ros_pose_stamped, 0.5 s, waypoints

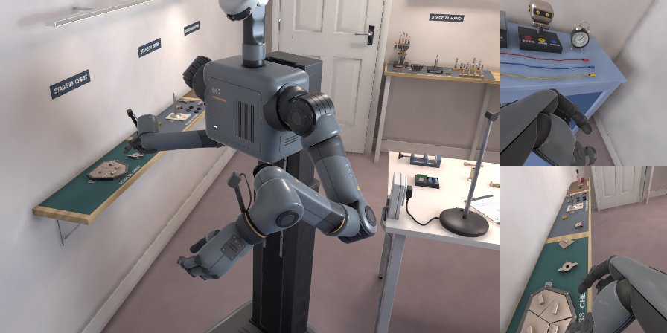R 127 -583 127, 40 -62 -68, -92 -28 -29, 27, tips 17 16 124, 26 76 125, 6 44 74, -13 40 67. L 517 284 306, 3 -82 -57, -90 -27 34, 8, tips 16 -29 123, 25 -63 125, 6 -44 75, -13 -40 67. Base. Camera 959 888 887, -63 -63 -46, -70 71 1
right_pose: {position: {x: 0.1267, y: -0.5834, z: 0.1265}, orientation: {x: 0.700, y: -0.590, z: 0.384, w: 0.116}}
right_gripper: {position: 0.0273}
right_thumb: {thumb_x: 0.0168, thumb_y: 0.0162, thumb_z: 0.1237}
right_index: {index_x: 0.0262, index_y: 0.0762, index_z: 0.1246}
right_middle: {middle_x: 0.0056, middle_y: 0.0436, middle_z: 0.0744}
right_ring: {ring_x: -0.0131, ring_y: 0.0403, ring_z: 0.0667}
left_pose: {position: {x: 0.5170, y: 0.2841, z: 0.3064}, orientation: {x: 0.754, y: -0.466, z: 0.259, w: 0.383}}
left_gripper: {position: 0.0082}
left_thumb: {thumb_x: 0.0163, thumb_y: -0.0290, thumb_z: 0.1234}
left_index: {index_x: 0.0250, index_y: -0.0635, index_z: 0.1247}
left_middle: {middle_x: 0.0056, middle_y: -0.0440, middle_z: 0.0748}
left_ring: {ring_x: -0.0131, ring_y: -0.0400, ring_z: 0.0666}
base: {forward: 0.0000, left: 0.0000, turn_left: 0.000}

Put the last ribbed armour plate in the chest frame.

finished: true
